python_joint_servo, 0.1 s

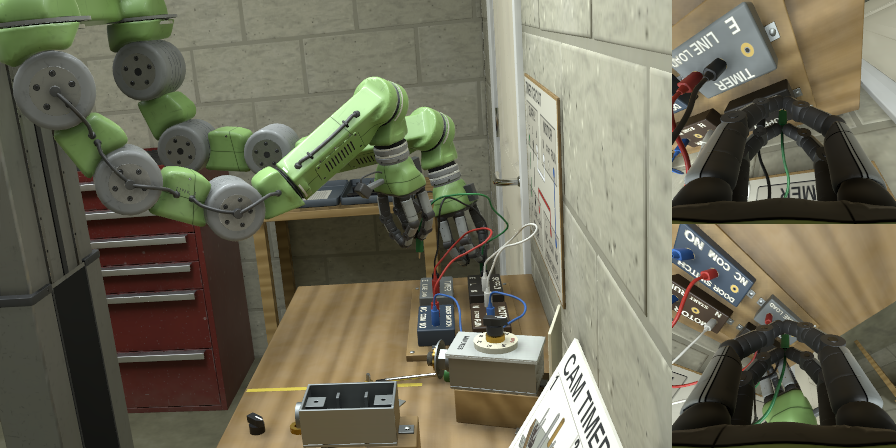R joints -26 28 24 70 124 148 14, 574 62 153, 13 13 -98, -70 71 1, 0, tips 18 -6 146, 18 5 147, -18 9 147, -18 -7 148. L joints -3 20 51 28 37 -101 -80, 683 140 83, 26 -11 -96, 42 91 1, 0, tips 18 4 147, 18 -6 147, -18 -10 146, -18 6 146. Torso joints 762. Base. Camera 649 -1298 544, -15 96 -25, 99 12 -10
right.servo_j([-0.457, 0.494, 0.426, 1.223, 2.164, 2.578, 0.236])
right.gripper.move(0.000)
right.move_thumb(0.018, -0.006, 0.146)
right.move_index(0.018, 0.005, 0.147)
right.move_middle(-0.018, 0.009, 0.147)
right.move_ring(-0.018, -0.007, 0.148)
left.servo_j([-0.055, 0.354, 0.893, 0.492, 0.648, -1.769, -1.403])
left.gripper.move(0.000)
left.move_thumb(0.018, 0.004, 0.147)
left.move_index(0.018, -0.006, 0.147)
left.move_middle(-0.018, -0.010, 0.146)
left.move_ring(-0.018, 0.006, 0.146)
torso.move(0.762)
base.move(0.000, 0.000, 0.000)

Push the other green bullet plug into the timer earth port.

right.servo_j([-0.456, 0.497, 0.423, 1.221, 2.167, 2.575, 0.238])
right.move_thumb(0.018, 0.007, 0.139)
right.move_index(0.018, -0.016, 0.136)
right.move_middle(-0.018, -0.013, 0.136)
right.move_ring(-0.018, 0.016, 0.136)
left.servo_j([-0.055, 0.356, 0.873, 0.490, 0.638, -1.749, -1.415])
left.move_thumb(0.018, -0.011, 0.139)
left.move_index(0.018, 0.016, 0.135)
left.move_middle(-0.018, 0.011, 0.136)
left.move_ring(-0.018, -0.014, 0.136)
